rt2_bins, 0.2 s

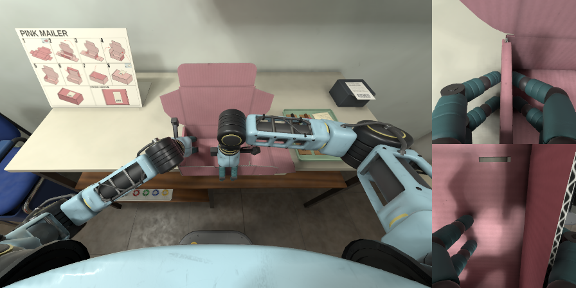R 366 -37 774, 4 0 -100, -100 -2 -4, 72, tips 19 -46 130, 19 43 131, -19 43 131, -19 -46 130. L 451 115 791, 66 -1 -75, 2 -100 4, 6, tips 19 11 128, 19 -11 129, -19 -11 128, -19 18 129. Base. Head 0 56. Camera 120 0 1281, 56 0 -83, 0 -100 0

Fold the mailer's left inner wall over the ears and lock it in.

0 128 128 128 128 128 128 92 128 128 128 128 128 128 128 128 128 128 128 128 128 128 127 128 128 128 255 128 129 129 128 128 128 128 128 128 128 128 128 128 128 128 128 128
